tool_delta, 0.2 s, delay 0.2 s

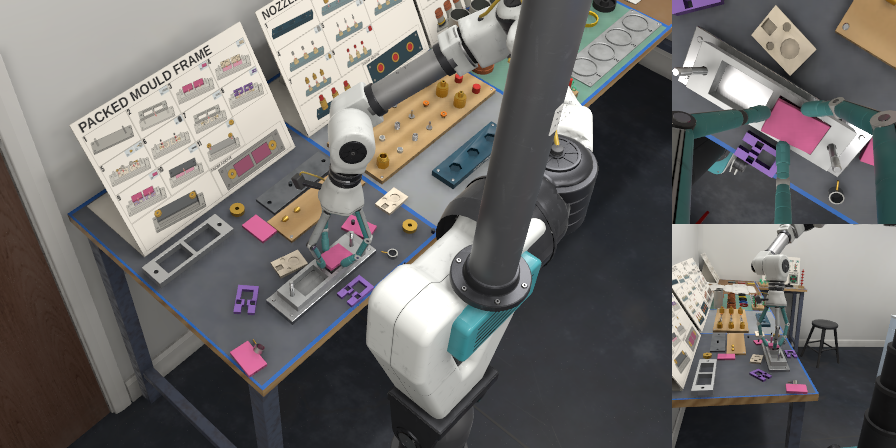R -2 1339 1006, -12 98 -13, 68 17 71, 38, tips 0 -22 198, 24 13 199, -24 12 199. Base. Camera 2182, 0 78 63, 100 -1 0

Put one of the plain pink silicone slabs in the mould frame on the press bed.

R500501501500500500501t500499500i501500500m499501500 B500500500
